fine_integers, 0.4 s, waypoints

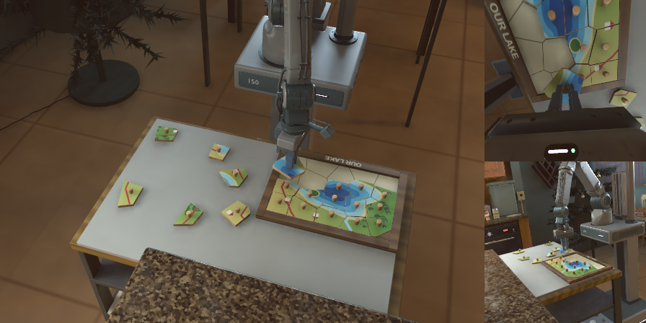R 435 121 867, 0 0 -100, 99 -12 0, 11. Base. Camera 1380 305 1864, -66 -22 -72, -32 95 0
43498,12118,86698,23460,20866,48,1123,0,0,0

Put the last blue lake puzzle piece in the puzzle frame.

42701,17684,85241,16817,26594,-22,22,13,1,-1
